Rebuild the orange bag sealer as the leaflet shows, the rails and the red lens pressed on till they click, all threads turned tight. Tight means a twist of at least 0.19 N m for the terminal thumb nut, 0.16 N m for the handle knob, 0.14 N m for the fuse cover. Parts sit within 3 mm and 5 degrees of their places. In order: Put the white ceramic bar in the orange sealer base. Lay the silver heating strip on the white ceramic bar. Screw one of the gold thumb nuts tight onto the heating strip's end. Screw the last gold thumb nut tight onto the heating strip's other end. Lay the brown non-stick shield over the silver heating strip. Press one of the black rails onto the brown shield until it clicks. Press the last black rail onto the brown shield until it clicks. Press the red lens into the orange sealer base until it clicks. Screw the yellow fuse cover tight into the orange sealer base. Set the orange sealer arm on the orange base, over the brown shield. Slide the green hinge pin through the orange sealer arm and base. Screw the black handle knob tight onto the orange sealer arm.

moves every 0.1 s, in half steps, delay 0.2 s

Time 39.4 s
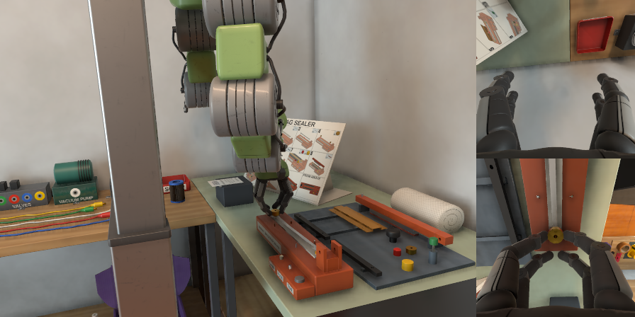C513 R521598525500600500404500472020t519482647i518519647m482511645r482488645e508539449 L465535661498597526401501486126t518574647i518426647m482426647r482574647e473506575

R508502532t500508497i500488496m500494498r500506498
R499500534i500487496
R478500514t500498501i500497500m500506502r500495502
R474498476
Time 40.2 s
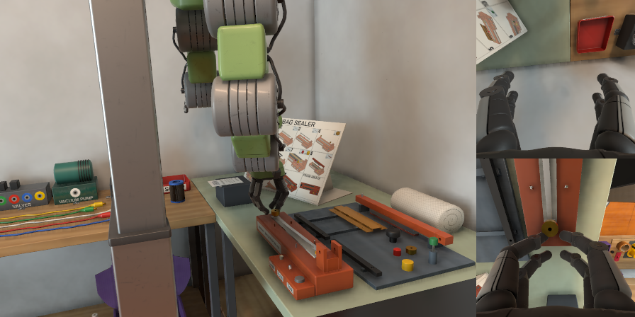C513 R519598525501600501404501472021t517477648i518515646m482515646r482485646e507540448 L465535662498597525401501486126t518574647i518426647m482426647r482574647e473506575

R504500561t500502500
R482500564
R467498533t500499500i500491498
R472500482t500499500i500493498
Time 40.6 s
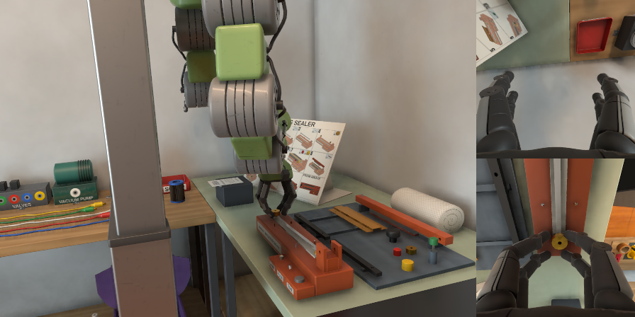C513 R522599525499600499404499472023t519485646i518524648m482516646r482484646e509539450 L465534660498596526401501486126t518574647i518426647m482426647r482574647e473506575

R495498435i500498499
R518498430
R532502458499502502500t501507498
R524498515t501507498
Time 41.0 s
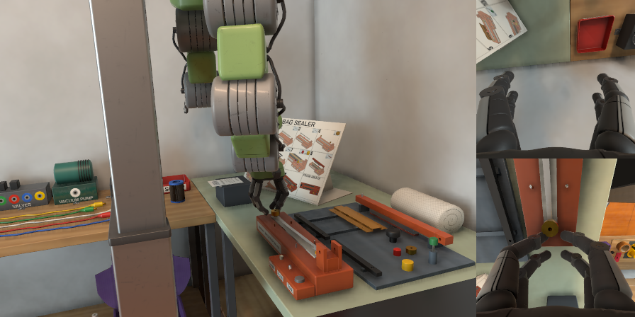C513 R519598526501600500404501472022t517478648i518515646m482516646r482484646e507540448 L465536662498597525401501486126t518574647i518426647m482426647r482574647e473506575

R503500565t500502500i500500501
R479500565
R467498535t500499500
R473500480t500499500i500494498
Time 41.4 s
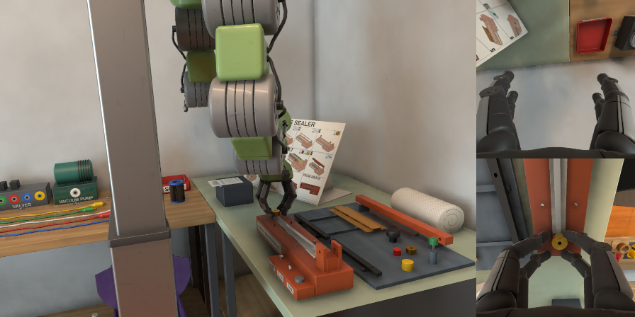C513 R522599525499600500404499473023t519485646i518524648m482516646r482484646e509539450 L465534660498596526401501486126t518574647i518426647m482426647r482574647e473506575

R496498433i500498499
R519498428
R532504458t501506498i500501500
R526500516t501507498
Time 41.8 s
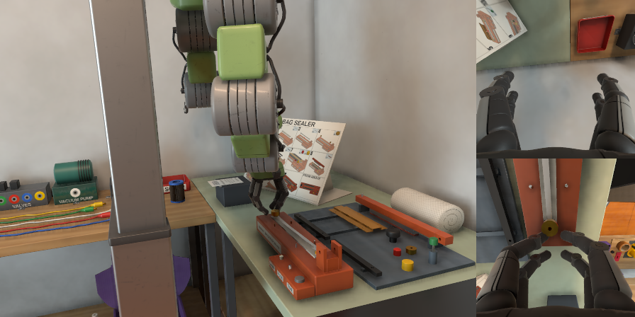C513 R519598526501600501404501472022t517478648i518515646m482516646r482484646e507540447 L465536662498597525401501486126t518574647i518426647m482426647r482574647e473506575

R503500565t500502499
R479498565
R467498535t500499500i500491498
R471500479
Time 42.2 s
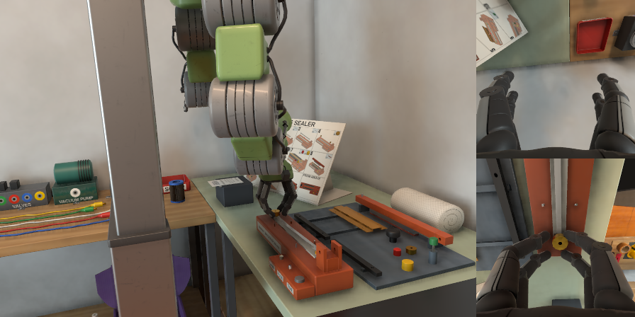C513 R522599525499600500404499473024t519485646i518524648m482516646r482484646e509539450 L465534660498596526401501486126t518574647i518426647m482426647r482574647e473506575

R494498432i500498500
R520498431
R532502458t501507498
R526498516t501507498
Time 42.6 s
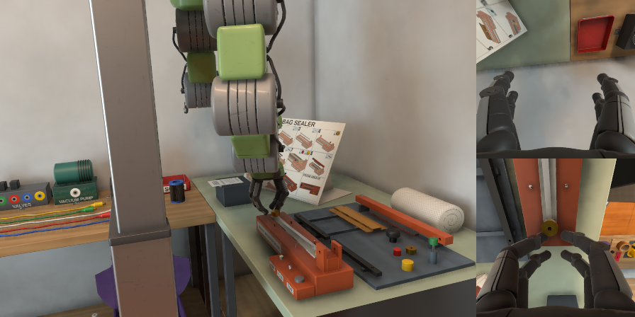C513 R519598526501600501404501472022t517478648i518516646m482516646r482484646e507540447 L465536662498597525401501486126t518574647i518426647m482426647r482574647e473506575

R503500565t500502500
R479500565
R467498535t500499501i500491498
R473500480i500494498
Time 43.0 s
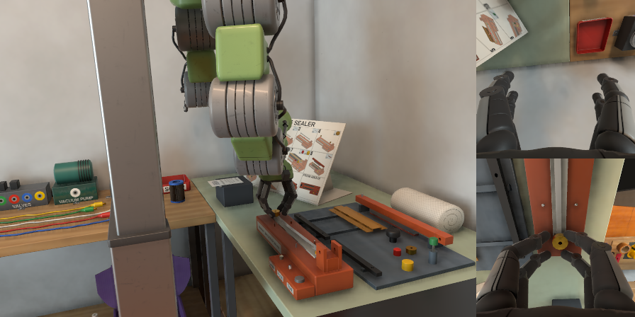C513 R522599525499600500404499473024t519485646i518524648m482516646r482484646e509540450 L465534660498596526401501486126t518574647i518426647m482426647r482574647e473506575

R494498432i500498499
R518498430
R531502460t501507498e506494483 Le499502504
R526498516t500507497
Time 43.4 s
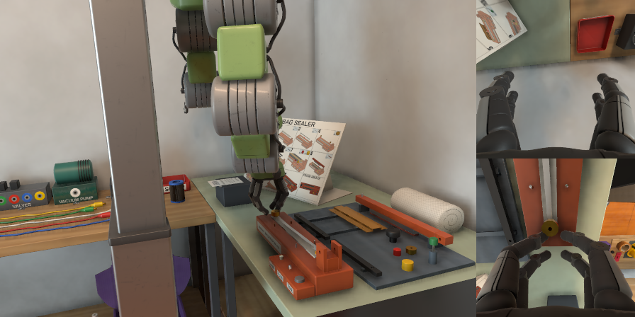C513 R519598526501600501404501472022t517478649i518515646m482516646r482484646e507540447 L465536662498597525401501486126t518574647i518426647m482426647r482574647e473506575

R503500565t500502499
R479500565
R467496535t500499501
R473500480i500494499
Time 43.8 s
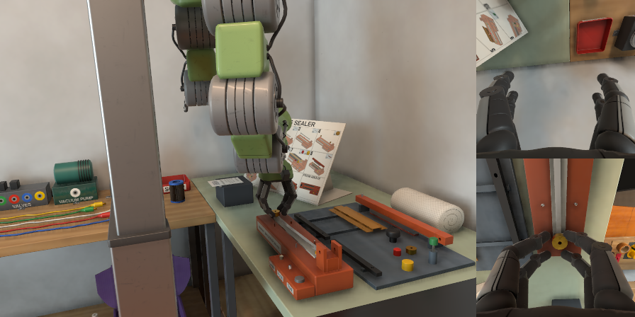C513 R522599525499600500404499473023t518485646i518524648m482516646r482484646e509539450 L465534660498597526401501486126t518574647i518426647m482426647r482574647e473506575

R496498433i500498500
R518498430
R532504458i500501500
R530498493t501507497
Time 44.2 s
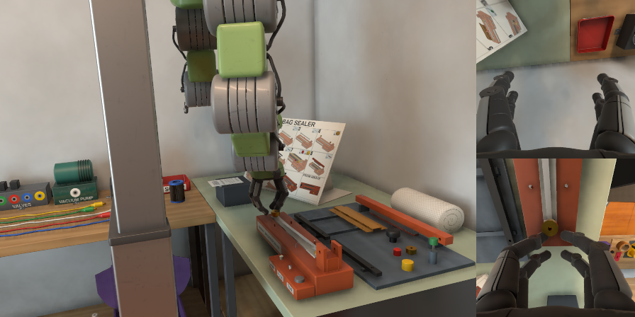C513 R519598526501600501404501472022t517478649i518515646m482516646r482484646e507539447 L465536662498597525401501486126t518574647i518426647m482426647r482574647e473506575

R514498507t500502499
Rm500499500
hold
Rt500499500
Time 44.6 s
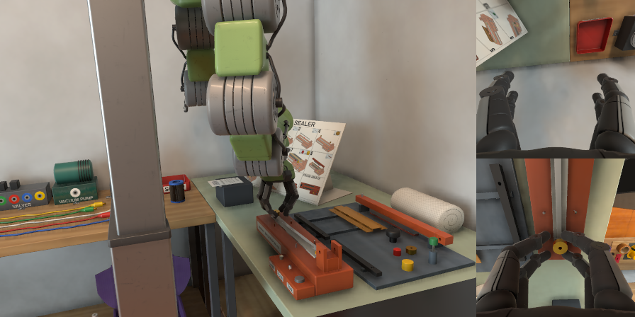C513 R524599520500600500404500473015t518485646i518516646m482518647r482484646e508540445 L465534661498597526401501486126t518574647i518426647m482426647r482574647e473506575

R495498515
R488498553
R476496562
R467498533i500490498
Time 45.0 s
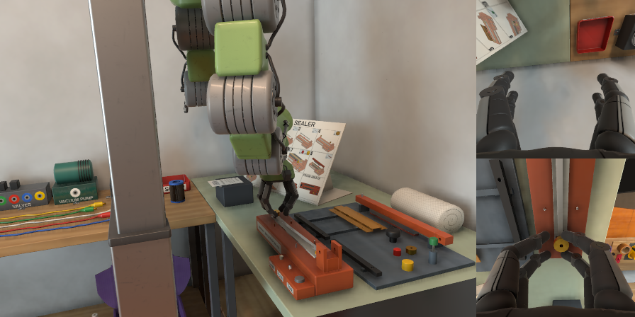C513 R524599522500600499404500473018t518484646i518518647m482516647r482484646e509540447 L465535661498597526401501486126t518574647i518426647m482426647r482574647e473506575

R472502482i500493499
R495500437i500498500
R517498432
R532502458t501507499
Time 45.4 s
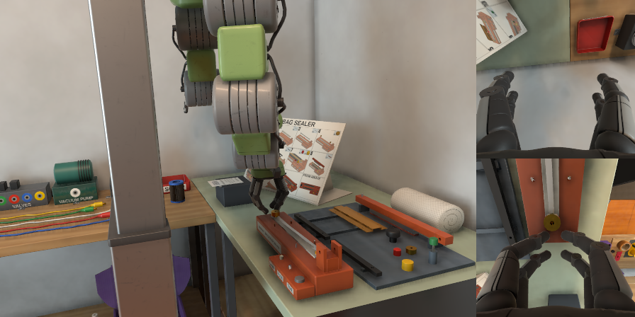C513 R518599529500600499404500473016t518484646i518516646m482516647r482484646e507539451 L465535662498597525401501486126t518574647i518426647m482426647r482574647e473506575

R525500513t501508498
R503500563t500502500
R481498566
R468494537t500499500
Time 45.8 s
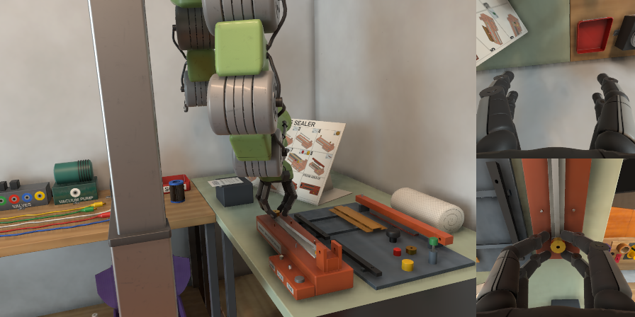C513 R523599522500600500404500473016t518484647i518516647m482516647r482484646e508540446 L465534660498596526401501486126t518574647i518426647m482426647r482574647e473506575

R471500479i500494498
R494498432i500498499
R518498430
R532506456
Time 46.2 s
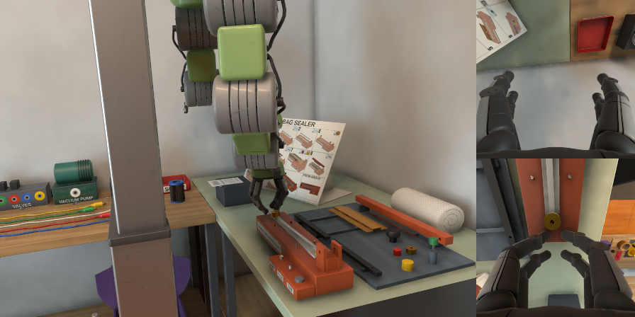C513 R518599529500600499404500473016t518484646i518516647m482516647r482484646e507539451 L465536662498597525401501486126t518574647i518426647m482426647r482574647e473506575

R526500511t501508498
R503498563t500502500
R481500567
R466494543t500499500i500493499
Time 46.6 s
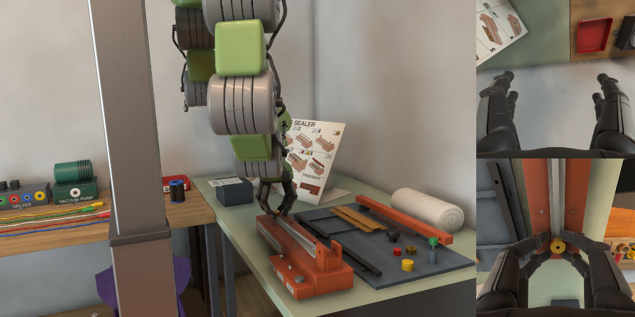C513 R523599520500600501404500473016t518483647i518515646m482516647r482484646e508540446 L466534660498597526401501486126t518574647i518426647m482426647r482574647e473506575

R472500484i500493499
R495498435i500498500
R518498430
R532504456
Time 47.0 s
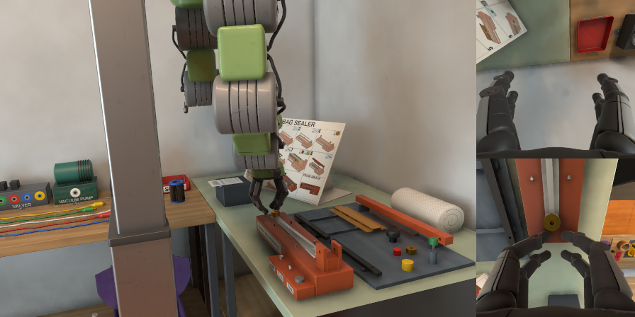C513 R518599529500600499404500473016t518484646i518516647m482516647r482484646e507539452 L465536663498597525401501486126t518574647i518426647m482426647r482574647e473506575

R526500511t501508498
R502500562t500502500
R479498567
R467494539t500499500
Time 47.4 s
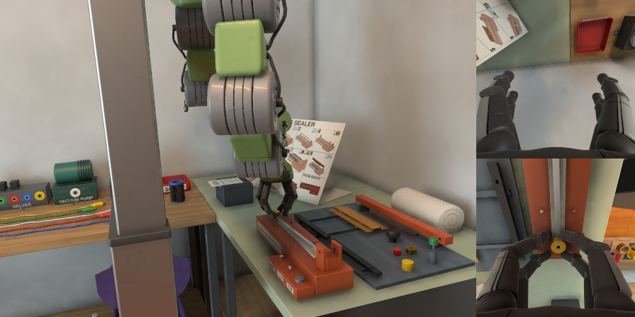C513 R523599522500600500404500473016t518484646i518516647m482516647r482484646e508540446 L466534660498596526401501486126t518574647i518426647m482426647r482574647e473506575

R472500482i500494498
R494498432i500498499
R518498430
R532504456
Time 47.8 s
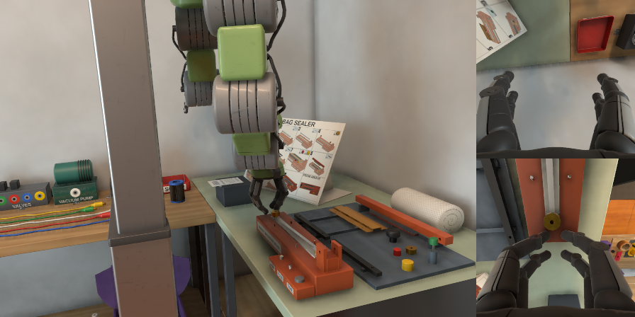C513 R518599529500600499404500473016t518484646i518516647m482516647r482484646e507539452 L465536663498597525401501486126t518574647i518426647m482426647r482574647e473506575

R525498513t501508498i500501500
R503500563t500502500
R481500566
R468494537i500491498
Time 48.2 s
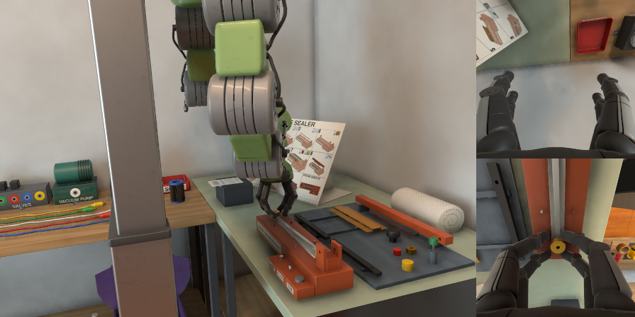C513 R523599522500600501404500473016t518484646i518516646m482516647r482484646e508540446 L466534660498596526401501486126t518574647i518426647m482426647r482574647e473506575

R471500481i500493499
R494498432i500498500
R518498430
R532504458
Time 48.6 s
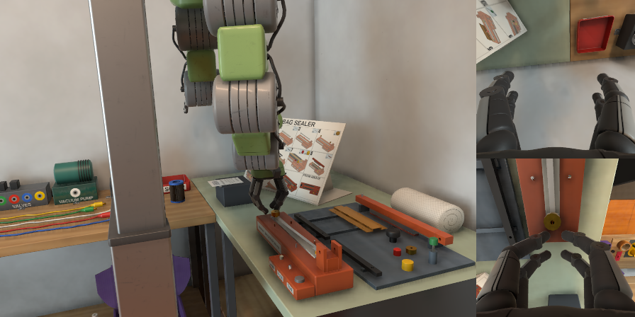C513 R518599529500600499404500473016t518484647i518516646m482516647r482484646e507539451 L465536663498597525401501486126t518574647i518426647m482426647r482574647e473506575

R530500492t501508497
R515500505t501502499
hold
Rt500499500
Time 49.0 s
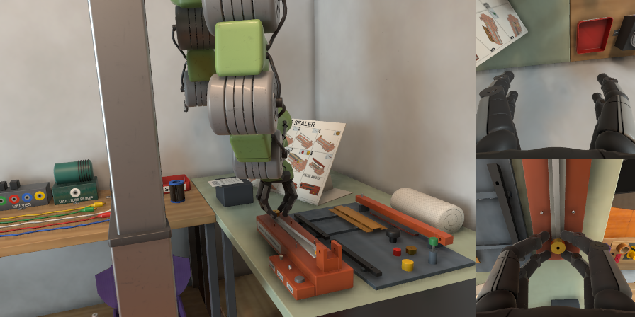C513 R523599520500600501404500473016t518484647i518516647m482516647r482484646e508541445 L466534660498597526401501486126t518574647i518426647m482426647r482574647e473506575

hold
R499498496500496500500t500493501i500507500m500505500r500494500
R497498497500490500500i500509500m500506500r500493500
R494498500500484500500t500495500
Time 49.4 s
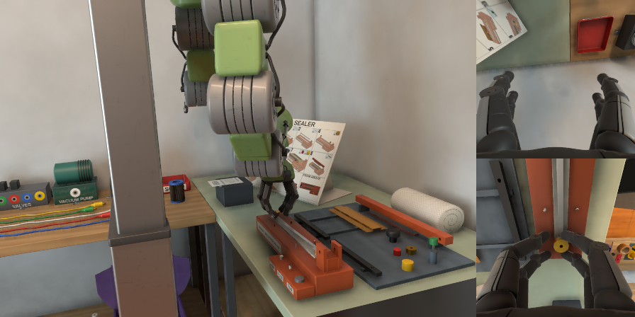C513 R524599521500600500404500473016t519484646i518516647m482516647r482484646e508541445 L465535662498597526401501486126t518574647i518426647m482426647r482574647e473506575

R491500501500476500500i500503500
R489500502500470500500i500499500
R489500500500468500500
R489500500502468501500i500499500
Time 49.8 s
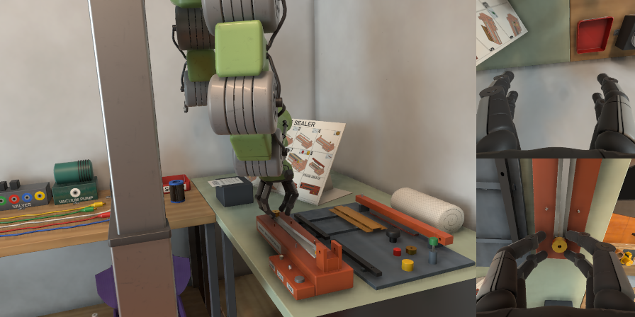C513 R523599521500600500408500461030t519478646i518524647m482522647r482478646e508540446 L465535661498597526401501486126t518574647i518426647m482426647r482574647e473506575

R489500500502468501500
R490498499500468500500
R489498500500468500500
R490500503500470500500
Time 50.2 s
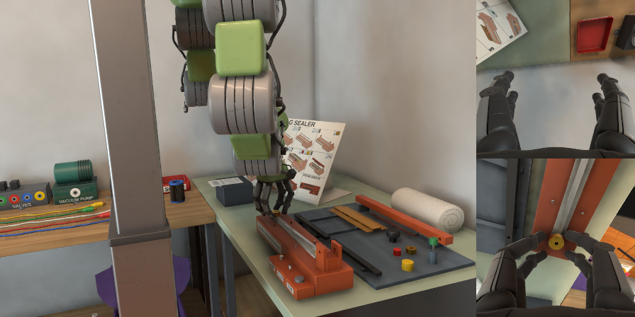C513 R521599522500600500420500440029t519478646i518523647m482522647r482477646e508540446 L465535661498597526401501486126t518574647i518426647m482426647r482574647e473506575

R491500501501470498500
R492500499501476498500
R494500498500486500500
R496498499500492500500
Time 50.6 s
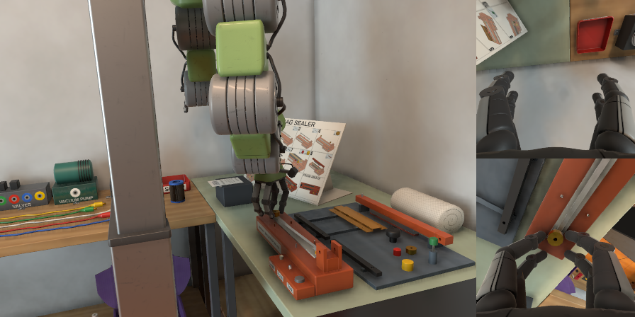C513 R519599523500600500437500422029t519478646i518523647m482522647r482477646e507539446 L465535661498597526401501486126t518574647i518426647m482426647r482574647e473506575

R499498497502494501500
hold
hold
hold
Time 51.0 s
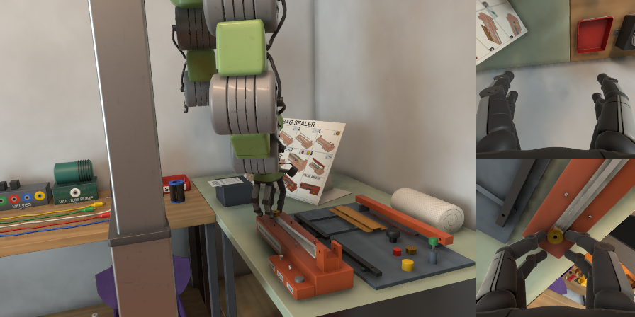C513 R518599523500600500444500417029t519478646i518523647m482522647r482477646e507539446 L465535661498597526401501486126t518574647i518426647m482426647r482574647e473506575

hold
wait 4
R498498499500506500500t500504500i500495500m500494500r500505500
R500498500500514500500
R502498501500522500500t500504500i500495500
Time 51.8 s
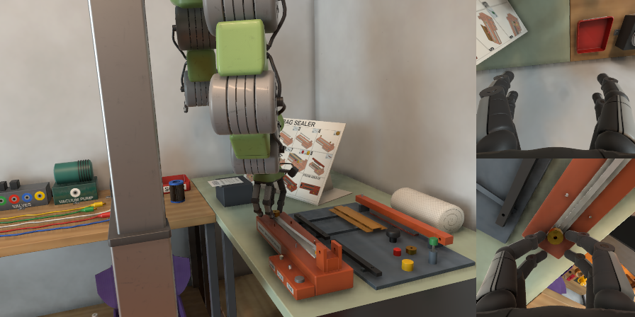C513 R518599523500600500443500418029t519478646i518522647m482522647r482477646e507539446 L465535661498597526401501486126t518574647i518426647m482426647r482574647e473506575

R503498499500526500500t500501500m500497499
R503498499500530500500t500504498i500493497m500493497r500506498
R504498501500532500500t500507497i500490496m500490496r500509496
R504498501500532500500r500508497
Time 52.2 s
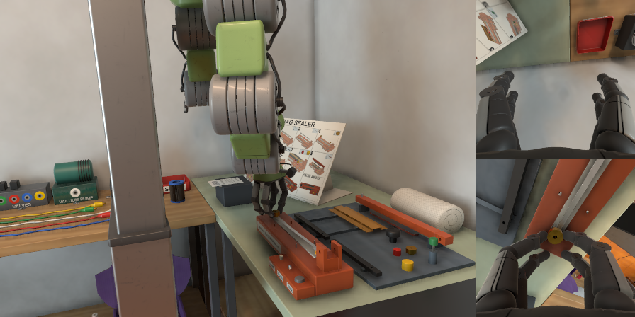C513 R519599523500600500430500428022t519481647i518518647m482516646r482482646e507539447 L465535661498597526401501486126t518574647i518426647m482426647r482574647e473506575

R504496501500532500500t500506498i500492497m500497499r500503499
R502496501500532500500t500504500i500495499m500503502r500497502
R501496503500532500500t500504499i500494498m500503501r500497501
R501496504500532500500i500493498m500501501r500499501
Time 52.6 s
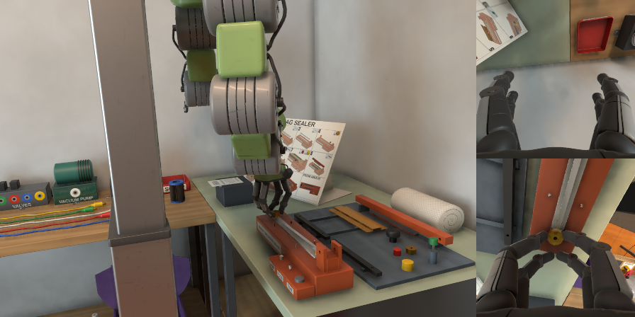C513 R520599524500600500415500448020t518482646i518518646m482508643r482490643e508540448 L465535661498597526401501486126t518574647i518426647m482426647r482574647e473506575

R501496503500528500500t500505498i500491497m500498499r500502499
R502496501500520500500t500503499i500495498m500501500r500499500
R503498503501514498500i500496499m500502501r500498501
R507500522501508498500
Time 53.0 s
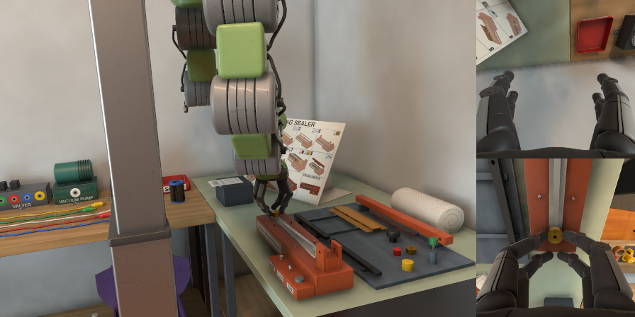C513 R520599525500600499405499468020t518482646i518517646m482509644r482488644e508540449 L465535661498597526401501486126t518574647i518426647m482426647r482574647e473506575

R506500538
R489500526i500492498m500500499r500501500
R470500494t500503499i500492497m500497499r500503499
R482500454t500504499i500494498m500496499r500504499
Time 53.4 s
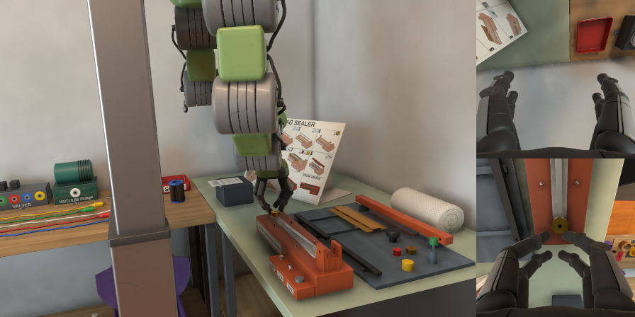C513 R521599530500600500404500473016t518484646i518516646m482511645r482486645e509539453 L465535661498597526401501486126t518574647i518426647m482426647r482574647e473506575

R506498428502500501500t500499501i500503501m500505502r500497501
R527504442t501500501i500505502r500495502
R531506477t502508499i500504502
R517498538t501504499m500503501r500498501
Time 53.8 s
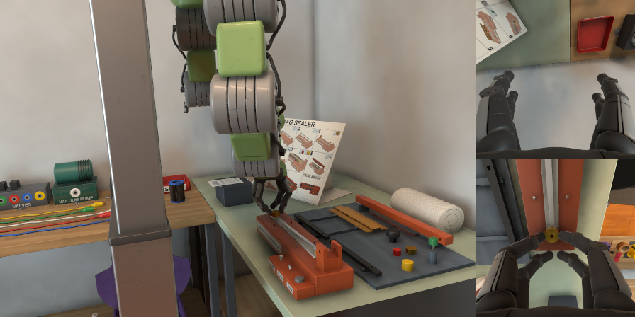C513 R519598524501600501404501472020t517477648i518512645m482510645r482488645e507541446 L465535662498597525401501486126t518574647i518426647m482426647r482574647e473506575

R493500569t500501499
R473496554
R464498511t500499500i500490497
R481500457i500496499
